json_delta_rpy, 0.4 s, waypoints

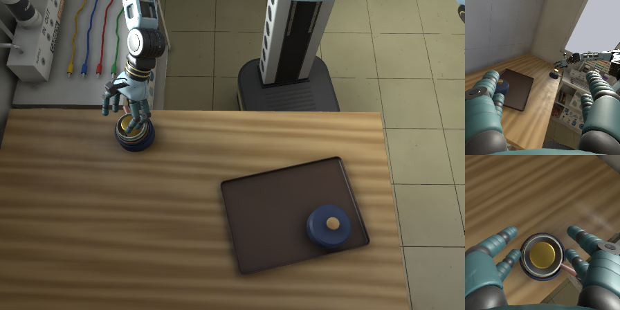R 331 -619 133, 44 -49 -75, -74 -67 0, 65, tips 19 -41 131, 19 41 131, -19 41 131, -19 -41 130. L 483 191 349, 10 -99 -7, -93 -12 34, 112, tips 19 66 131, 19 -66 131, -19 -66 131, -19 66 131. Base. Camera 810 -411 1030, -34 6 -94, 17 99 1

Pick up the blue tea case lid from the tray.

{"right": {"position": {"x": 36.1, "y": 47.8, "z": -0.6}, "rotation": {"roll": 0.2, "pitch": 0.5, "yaw": 4.6}, "grip": 0.48, "thumb": {"thumb_x": 0.0, "thumb_y": 7.1, "thumb_z": 0.0}, "index": {"index_x": 0.0, "index_y": -6.6, "index_z": 0.0}, "middle": {"middle_x": 0.0, "middle_y": -6.6, "middle_z": 0.0}, "ring": {"ring_x": 0.0, "ring_y": 7.2, "ring_z": 0.0}}, "left": {"position": {"x": -0.2, "y": 0.0, "z": 0.0}, "rotation": {"roll": -0.1, "pitch": 0.0, "yaw": 0.0}}, "base": {"forward": -0.1, "left": 0.0, "turn_left": 0.0}}
